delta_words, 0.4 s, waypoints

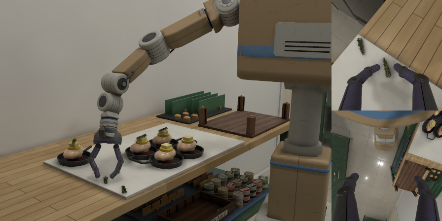R 564 8 1548, 0 100 0, -90 0 43, 126, tips 0 -74 146, 0 74 147. L -195 507 1198, -4 89 -46, -100 0 8, 31, tips 0 24 146, 0 -23 147. Base. Camera 544, 0 24 97, 100 0 0

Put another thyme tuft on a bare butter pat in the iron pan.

R right 0 tipaway 0 L down 10 away 2 close 9t500495500i500505500 B500500500
